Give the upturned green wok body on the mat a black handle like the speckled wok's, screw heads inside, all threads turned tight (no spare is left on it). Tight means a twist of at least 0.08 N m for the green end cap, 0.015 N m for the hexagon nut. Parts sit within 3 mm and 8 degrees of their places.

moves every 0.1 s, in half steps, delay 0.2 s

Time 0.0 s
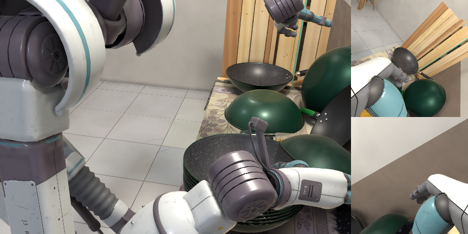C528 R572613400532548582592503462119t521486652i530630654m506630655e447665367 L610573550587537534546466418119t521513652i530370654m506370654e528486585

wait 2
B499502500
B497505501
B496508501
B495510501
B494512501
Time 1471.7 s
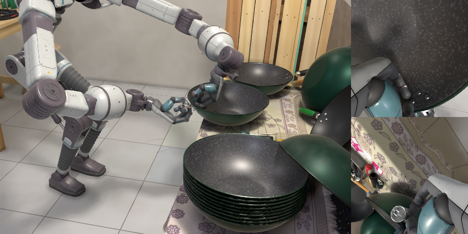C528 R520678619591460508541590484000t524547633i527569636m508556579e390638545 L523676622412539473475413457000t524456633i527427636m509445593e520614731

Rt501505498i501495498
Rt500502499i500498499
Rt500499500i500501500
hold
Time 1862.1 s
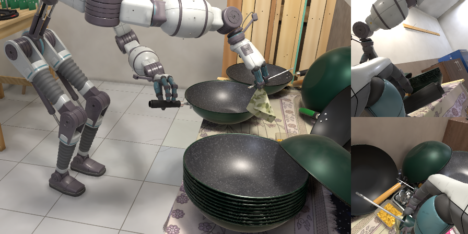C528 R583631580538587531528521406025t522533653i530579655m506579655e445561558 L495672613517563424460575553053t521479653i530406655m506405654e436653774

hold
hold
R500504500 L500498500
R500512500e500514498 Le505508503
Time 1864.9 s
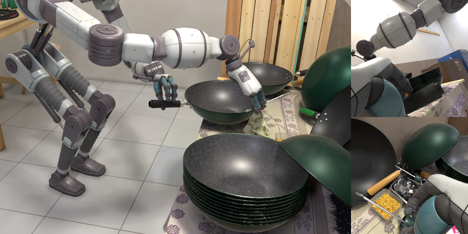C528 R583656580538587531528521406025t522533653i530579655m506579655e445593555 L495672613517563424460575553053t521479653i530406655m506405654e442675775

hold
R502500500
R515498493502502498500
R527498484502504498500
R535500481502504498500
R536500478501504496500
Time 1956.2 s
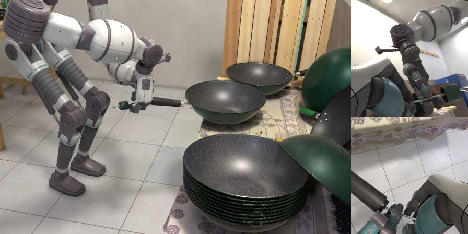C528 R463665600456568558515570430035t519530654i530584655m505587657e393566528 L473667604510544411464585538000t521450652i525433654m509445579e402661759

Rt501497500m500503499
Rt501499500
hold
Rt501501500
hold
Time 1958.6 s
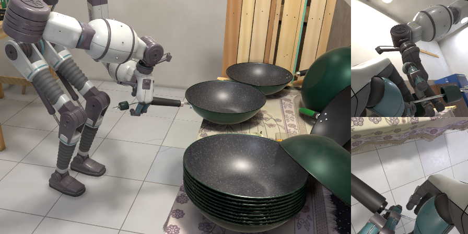C528 R465663597456568558515570430054t521521653i530595654m505595654e392565528 L473667604510544411464585538000t522451652i525434654m509444579e402661759

R511480471502498498500
R502484471503494495500
R488488472505490493500
R478492472506486489500
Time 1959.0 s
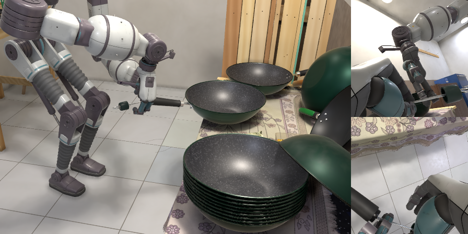C528 R467659591456568558518570431054t521521653i530595654m505595654e390562527 L473667604510544411464585538000t522451653i525434654m509444578e402661759

R472494471507486486500
R470494471507486486500
R472494471507486486500
R474494473506486489500
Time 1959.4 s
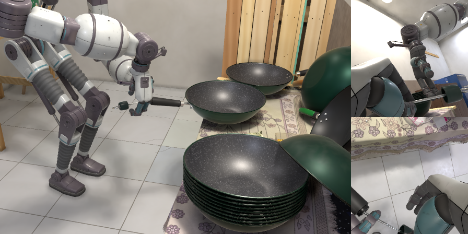C528 R461657584456570557533571438054t521521653i530595654m505595654e378561524 L473667604510544411464585538000t522451653i525434654m509444578e402661759

R484496483505492493500
hold
R500500500500500500500
hold
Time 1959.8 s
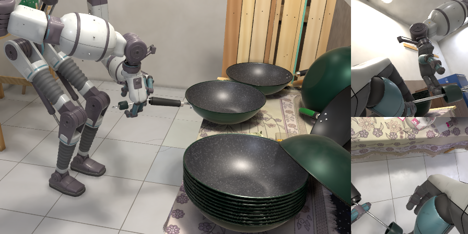C528 R458657581457571556540571441054t521521653i530595654m505595654e370560523 L473667604510544411464585538000t522451653i525434654m509444578e402661759

hold
R495502507500506498500
R489504516502512498500
R485506519503514495500e481494498
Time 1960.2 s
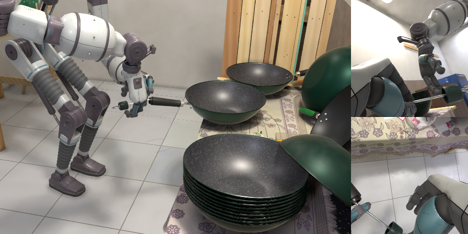C528 R458657582459571557538570440054t521521653i530595654m505595654e370560523 L473667604510544411464585538000t522451653i525434654m509444578e402661759

R487506519503514495500e484498499
R489508518502512498500e485502499
R489512518502508498500
R489516516
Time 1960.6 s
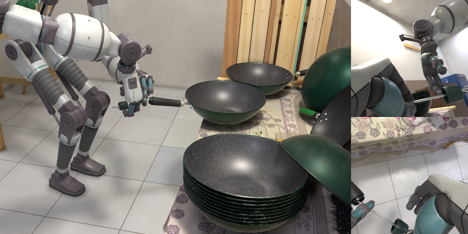C528 R455659587466571562534571438054t521521653i530595654m505595654e366560523 L473667604510544411464585538000t521451653i525435654m509444578e403661759

R493516514500502500500
R496510509
hold
Lt503488496i501509497
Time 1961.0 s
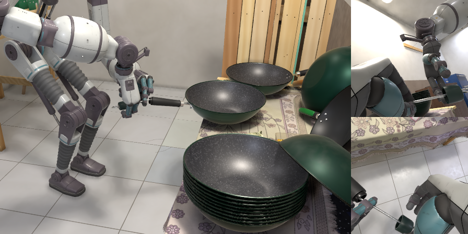C528 R454661589467571563534571438054t521521653i530595654m505595654e366561523 L473667604510544411464585538000t521451653i525435654m509444578e403661759

hold
hold
R498504502
R497508505
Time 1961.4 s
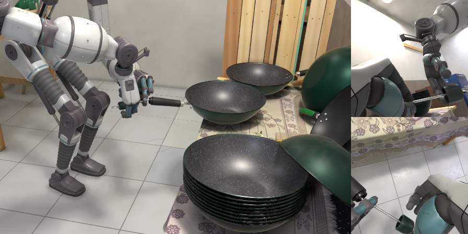C528 R454661589467571563534571438054t521521653i530595654m505595654e366561523 L473667604510544411464585538000t521450653i525435654m509444578e403661759

R497508507502502498500
R497508507
R495510507
R495510507
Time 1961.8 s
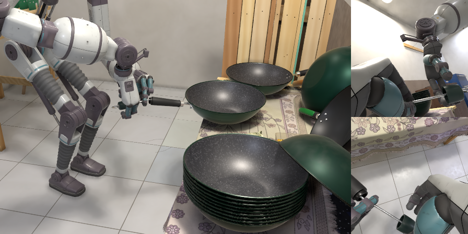C528 R453663590469571563534571438054t521521653i530595654m505595654e365562523 L473667604510544411464585538000t521450652i525435654m509444578e403661759

R497508507
R497508507
R495508507
R495506507
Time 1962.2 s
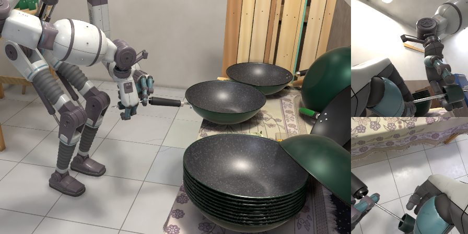C528 R453665592469571563534571438054t521521653i530595654m505595654e366563523 L473667604510544411464585538000t521450652i525435654m509444578e403661759

R499504504
hold
Lt504488496
hold
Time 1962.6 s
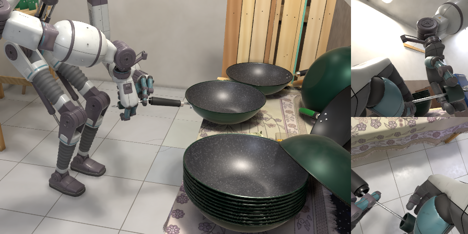C528 R452666593469571563534571438054t521521653i530595654m505595654e366563524 L473667604510544411464585538000t521450652i525435654m509444578e403661759

Rt500502500i500499500m500498500
Rt500505500i500496500m500495500
hold
Rt500505500i500496500m500495500
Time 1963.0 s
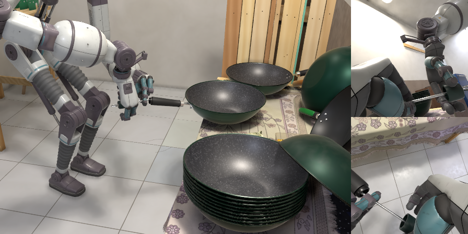C528 R452666593469571563534571438051t521522653i530594654m505593654e366563524 L473667604510544411464585538000t521449652i525435654m509444578e403661759

Rt500504500i500496500m500495500
Rt500504500i500496500m500495500
Rt500504500i500496500m500495500
Rt500505500i500496500m500495500
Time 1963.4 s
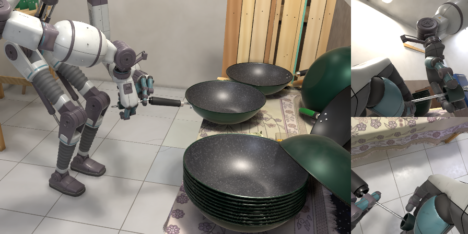C528 R452666593469571563534571438040t521527653i530588654m505587654e366563524 L473667604510544411464585538000t521449652i525435654m509444578e403661759

Rt500505500i500496500m500495500
Rt500500499i500496500m500495500
Rt500499500i500496500m501500500
Ri500496501m500501500
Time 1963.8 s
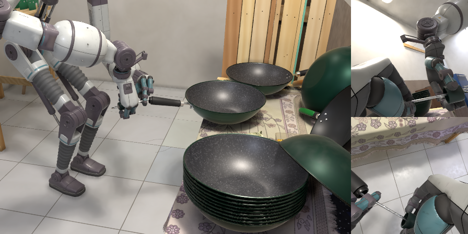C528 R452666593469571563534571438032t521530654i530584654m505582655e366563524 L473667604510544411464585538000t521449652i525436654m509444578e403661759

Ri500496500
Ri500495500
Rt501505499i500497499m500498499
Rt501513498i500494499m500496499
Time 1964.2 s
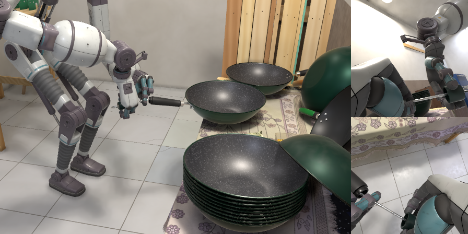C528 R452666593469571563534571438033t521528654i530580655m506583655e366563524 L473667604510544411464585538000t521449652i525436654m509444578e402661759

Rt502519496i500490497m500494498 Lt505489496
Rt502520495i500488496
Rt502519495i499486496m501494498
hold
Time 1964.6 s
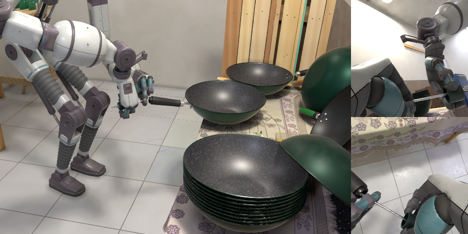C528 R452666593469571563534571438028t521532653i530579655m505581654e366563524 L473667604510544411464585538000t522448652i525436654m509444578e403661759

hold
Lt502495499i501504499
Lt499500500i500501500
Lt500501500i500499500
hold
Lt501500499i500499499
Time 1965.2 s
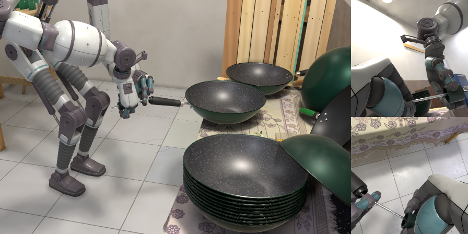C528 R452666593469571563534571438028t521532653i530579655m506580654e366563524 L473667604510544411464585538000t521451652i525435654m509444578e403661759

Li500498500
Lt501504500i499494500m500500501
Lt501511501i498489501m500500502
Lt501517501i498486501m500502509
Lt500515501i498487501m500502510
Lt500508500m500501506
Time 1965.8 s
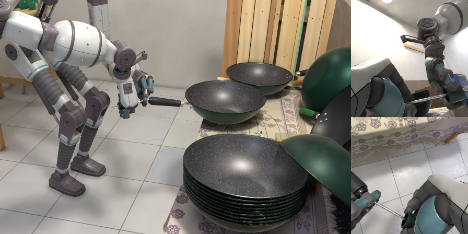C528 R452666593469571563534571438028t521532653i530579655m506580654e366563524 L473667604510544411464585538006t522461653i524424654m509444581e403661759

Lm500500503
Li500498500m500500503
hold
Lm500500503
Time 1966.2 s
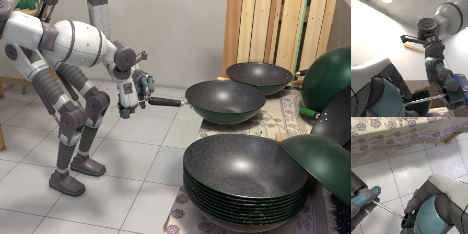C528 R452666593469571563534571438028t521532653i530579655m506580654e366563524 L473667604510544411464585538017t522469653i523416655m509446590e403661759

Lm500500503
hold
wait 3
L494494511
L484484530
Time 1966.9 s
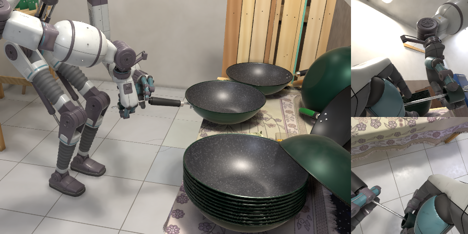C528 R452666593469571563534571438028t521532653i530579655m506580654e366563524 L473667604510544411464585538018t522469653i523415655m509446593e403661759

L480476545
R498498500500500498500 L484476550
L499480545502500500500
R500500500 L518490537506498501500
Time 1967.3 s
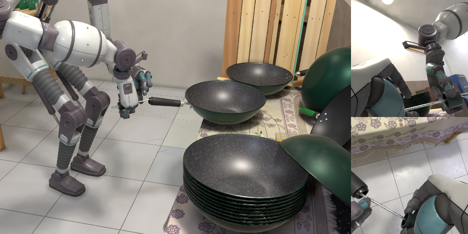C528 R452666593469571563534570438028t521532653i530579655m506580654e366563524 L469662613511545411464585538018t522469653i523415655m509446593e401659769

L536496527510496500500
L547500519513496502500
L554502516515496501500
L556504513516494501500
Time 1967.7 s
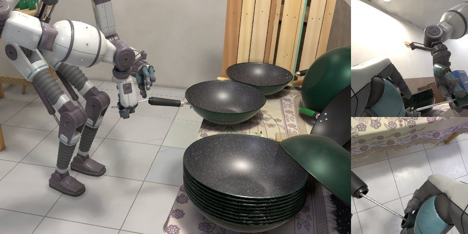C528 R452666593469571563534570438028t521532653i530579655m506580654e365563524 L476661619512551415463582543018t522469653i523415655m509446593e415655780

L556504513516494501500
L554504516516494501500
L542502514514496499500
L520500508
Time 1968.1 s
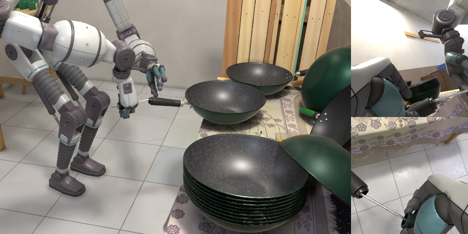C528 R452666593469571563534570438028t521532653i530579655m506580654e365563524 L488663622516560422460576551018t522469653i523415655m509446593e443645788

L504500501
hold
hold
Lt499501501i500498501
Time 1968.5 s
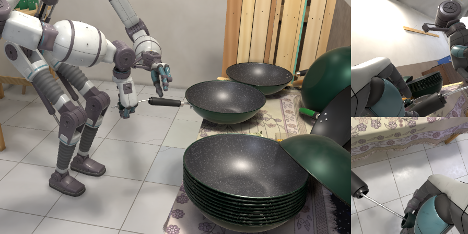C528 R452666593469571563534570438028t521532653i530579655m506580654e365563524 L491663623516563424461575553018t522469653i523415655m509446593e449642790

Lt499510502i500487502m499498513
Lt499526503i502473502m498488538
Lt500538500i502464499m496453557
Lt501532498i505469497m497428547
Lt501521496i506481496m499436523
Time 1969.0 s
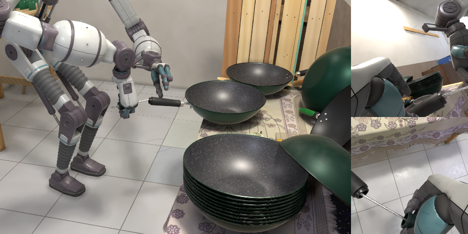C528 R452666593469571563534570438028t521532653i530579655m506580654e365563524 L491663623516563424461575553046t521485656i524396657m507442619e449642790

hold
Lm501488499
hold
R500498500500502502500 Lt500495501i500500499m500504500
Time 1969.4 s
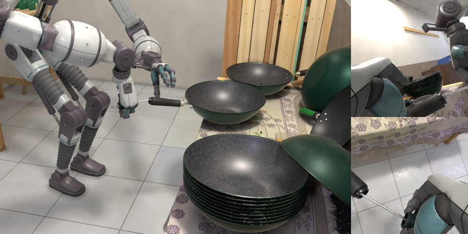C528 R452666593469571563534570438028t521532653i530579655m506580654e365563524 L491663623516563424461575553119t522513652i530375655m506372655e449642790

R498496502499504504500 L504502501t500491501i500503499m500508500
R497494505497504505500 L507504503500500502500t500488501i500506499m500511500
R497492505495504505500 L509504502498502502500t500489500i500506499m500511500
R497492505497506507500 L509502502t499489500i500507499m500511500
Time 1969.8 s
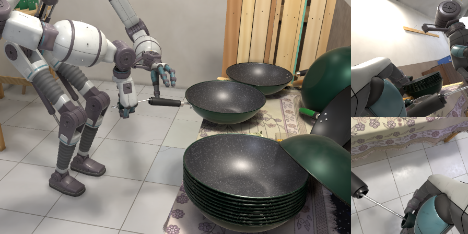C528 R452665593469571563532571437028t521532653i530579655m506580654e366563524 L492663623516563424460575553109t522507653i530379656m506376655e449642790

R496492503497506507500 L506502501t499489500i500508500m500511500
R496492503497504507500 L506502501500502502500t500489500i500510500m500511500
R497492505497504507500 L506502501t500488500i500511500m500512500
R497492505497504507500 L509504502t500489500i500511500m500512500
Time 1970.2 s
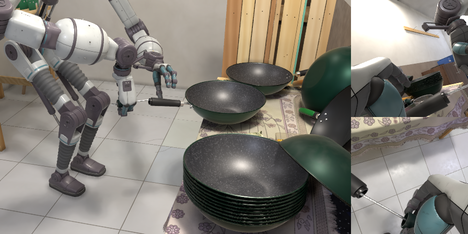C528 R451663594468571563525570433028t521532653i530579655m506580654e368563524 L493664623514563423460575553080t521491653i530390655m506391655e449642790

R497494505495504507500 L507504503498502500500t500491500i500511500m500506500
R497494505495506505500 L506502501t500498500i500505500m500505500
R497492505497506505500 L508502500498502502500t500499500i500504500m500503500
R496492503497504507500 L508502500t500501500m500502500
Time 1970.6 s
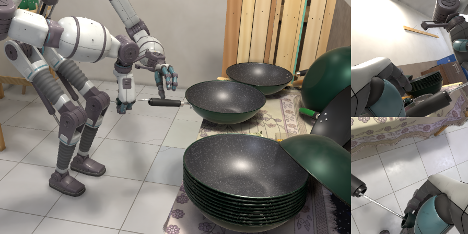C528 R450662595467571562520569431028t521532653i530579655m506580654e370563524 L495664624513562423460575553059t521481653i529402655m506401655e449642789

R497494505497504507500 L507502503t500495499i500505499m500502499
R497494505497504507500 L507502503t500499500i500501500m500501500
R497492505497506507500 L507502503498502502500t500497500i500502500m500502500
R497492505495506507500 L506504501t500501500i500499500m500500501
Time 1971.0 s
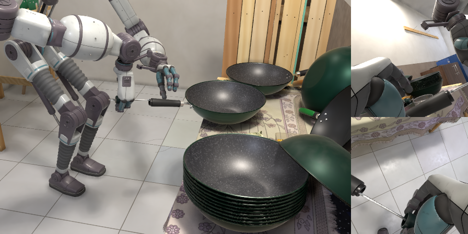C528 R449661596466571562513569428028t521532653i530579655m506580654e372563524 L497665624512562422460575553053t521478653i529406654m506405654e449642789

R497492505497504507500 L508504500
R496494503497502505500 L506502501500502500500t500501500m500499500
R498498500498502502500e506492499
hold
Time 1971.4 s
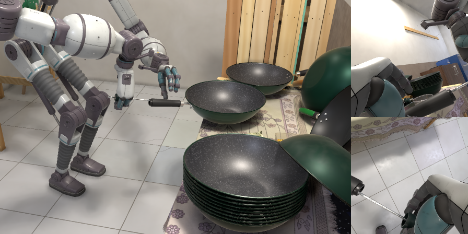C528 R448659597465571561508567427028t521532653i530579655m506580654e374562524 L498665624511561422460575553054t521479653i529406654m506405655e449643789

hold
hold
L512506498
L522514496
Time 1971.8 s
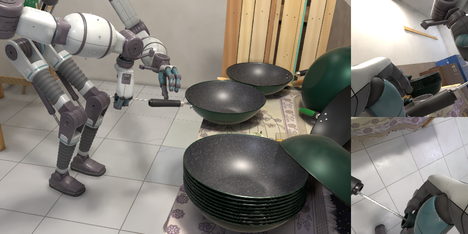C528 R448659597465571561507567426028t521532653i530579655m506580654e375561524 L498665624510561422460575553054t521479653i529405654m506404655e449642789

L525518495
L524516495
R500498500 L523516493
L521516492
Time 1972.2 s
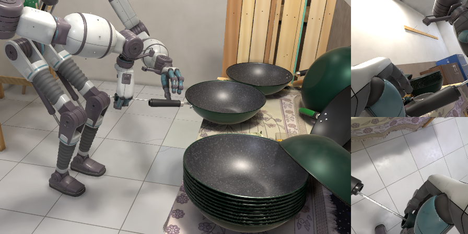C528 R448659597465571561507567426028t521532653i530579655m506580654e375561524 L502668623510561422460575553054t521479653i529405654m506404655e449644786

L516518489
L511518482
L508520478
L506518480
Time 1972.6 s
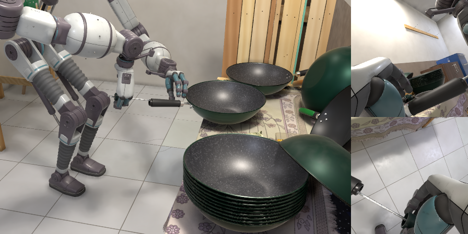C528 R448659597465571561507567426028t521532653i530579655m506580654e375561524 L506672620510561422460575553054t521479653i529405654m506404655e448647781

L502510487
hold
hold
hold
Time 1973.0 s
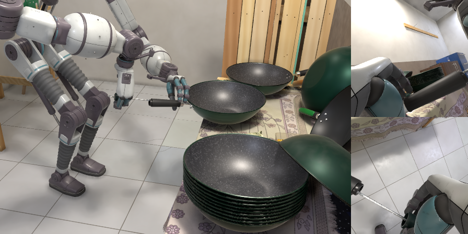C528 R448659597465571561507567426028t521532653i530579655m506580654e375561524 L507675618510561422460575553054t521479653i529405654m506404655e448648777

Lt500496500i500502500m500504500
Lt500495500i500504500m500505500
Lt500495500m500505500
Lt500496500i500504500m500505500
Lt500496500i500504500m500505500
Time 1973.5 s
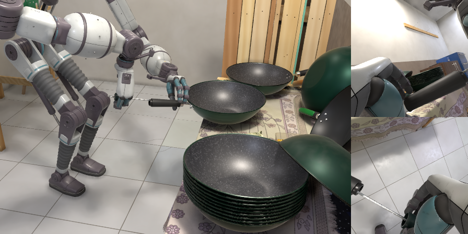C528 R448659597465571561507567426028t521532653i530579655m506580654e375561524 L507675618510561422460575553045t521475653i529409654m506409655e448648777

Lm500505500
Lt500496500i500504500m500505500
Lt500496500i500503500m500505500
Lt500496500i500503500m500505500
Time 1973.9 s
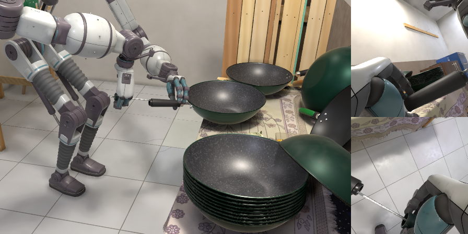C528 R448659597465571561507567426028t521532653i530579655m506580654e375561524 L507675618510561422460575553036t522471653i529413654m506415655e448648777

Lt500496500i500503501m500505500
Lt500496500i500503501m500500499
Lt500496500i500504500m500500499
Lt500496500i501507500
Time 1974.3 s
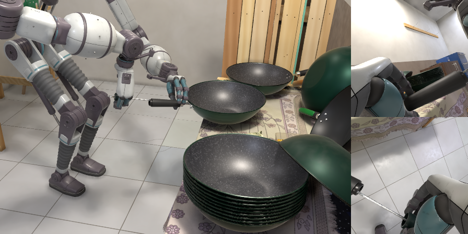C528 R448659597465571561507567426028t521532653i530579655m506580654e375561524 L507675618510561422460575553029t522467653i529416655m506418655e448648777

Lt500496500i501507500
Lt500498499i500503499
Lt500490497i499507497m500504499
Lt501482495i499512496m500506498
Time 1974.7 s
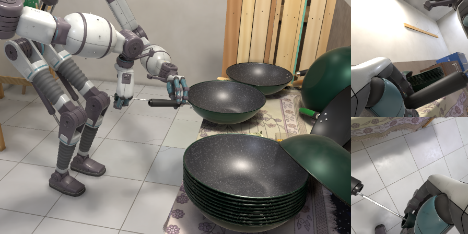C528 R448659597465571561507567426028t521532653i530579655m506580654e375561524 L507675618510561422460575553026t522465653i530419655m506417654e448648777

Lt502480494i500514496m500507498
Lt502480494i500514496
Lm500506498
hold
hold
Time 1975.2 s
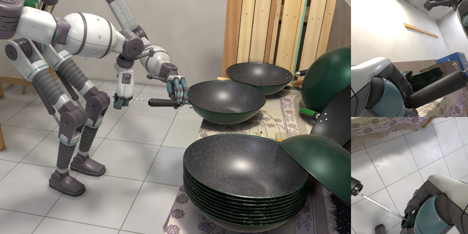C528 R448659597465571561507567426028t521532653i530579655m506580654e375561524 L507675618510561422460575553023t522463653i530420655m506419654e448648777

R500502500500500498500
R502506500502500498500
R502506498502500498500
R500506498502500498500
R500506498
R500506498499500496500
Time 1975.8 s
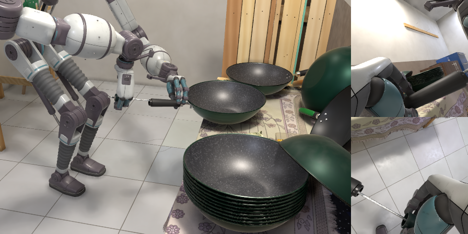C528 R449660596466571562508568427028t521532653i530579655m506580654e374562524 L507675618510561422460575553023t522463653i530420655m506419654e448648777

R502506500501500496500
R500506500
R500504498502500498500
R500504498
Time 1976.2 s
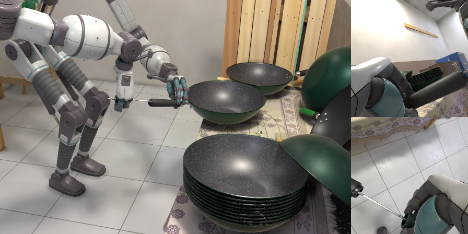C528 R449661596467571562510568427028t521532653i530579655m506580654e373562524 L507675618510561422460575553023t522463653i530420655m506419654e448648777

R502506500500498498500
R502506500500498498500
hold
hold
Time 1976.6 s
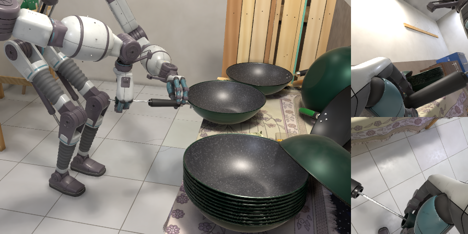C528 R449663596468572562511568428028t521532653i530579655m506580654e373563524 L507675618510561422460575553023t522463653i530420655m506419654e448648777

hold
R500502500
R500504500502500498500
R500504498502498498500
R500504498
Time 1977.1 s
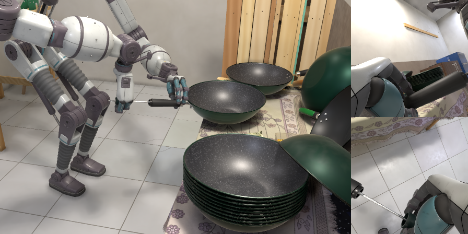C528 R449663596468572562512568428028t521532653i530579655m506580654e372563524 L507675618510561422460575553023t522463653i530420655m506419654e448648777

hold
hold
Rt501517496i500486495m499494498
hold
